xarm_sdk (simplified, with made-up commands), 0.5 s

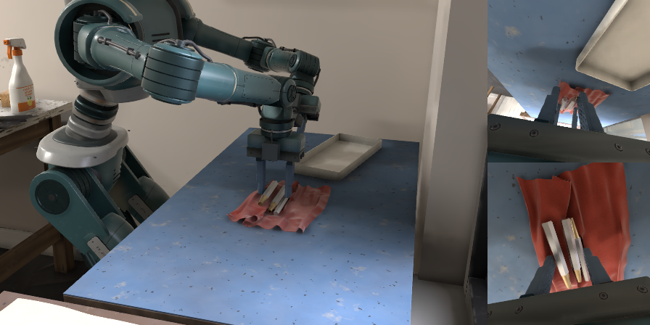R 404 -201 32, 0 0 -100, 98 -19 0, 47. L 418 -7 75, -12 -57 -81, 98 -19 -1, 30. Base. Camera 502 -1341 475, -13 94 -32, 99 15 1
right.set_servo_cartesian([404.4, -201.4, 32.4, -180.0, -0.2, 78.8])
right.set_gripper_position(362)
left.set_servo_cartesian([418.0, -7.0, 75.0, -179.6, 35.8, 79.2])
left.set_gripper_position(229)
base.move(0.0, 0.0, 0.0)

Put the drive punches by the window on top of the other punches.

right.set_servo_cartesian([403.0, -201.2, 32.4, -179.9, -0.2, 78.9])
base.move(-0.2, 0.0, 0.0)
